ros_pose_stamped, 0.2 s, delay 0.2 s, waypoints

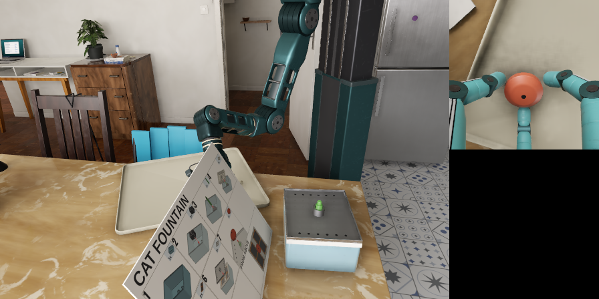R 445 209 26, 0 0 -100, -6 -100 0, 55, tips 0 -35 153, 32 18 152, -31 18 152. Base. Camera 614 988 592, -22 -86 -46, -96 28 -6
pose: {position: {x: 0.4448, y: 0.2085, z: 0.0260}, orientation: {x: -1.000, y: 0.029, z: 0.000, w: 0.000}}
gripper: {position: 0.0549}
thumb: {thumb_x: 0.0000, thumb_y: -0.0351, thumb_z: 0.1526}
index: {index_x: 0.0315, index_y: 0.0182, index_z: 0.1523}
middle: {middle_x: -0.0309, middle_y: 0.0179, middle_z: 0.1525}
base: {forward: 0.0000, left: 0.0000, turn_left: 0.000}

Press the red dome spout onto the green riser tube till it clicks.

pose: {position: {x: 0.4448, y: 0.2088, z: 0.0267}, orientation: {x: -1.000, y: 0.029, z: -0.005, w: 0.004}}
gripper: {position: 0.0431}
thumb: {thumb_x: 0.0000, thumb_y: -0.0301, thumb_z: 0.1526}
index: {index_x: 0.0275, index_y: 0.0162, index_z: 0.1523}
middle: {middle_x: -0.0269, middle_y: 0.0149, middle_z: 0.1525}
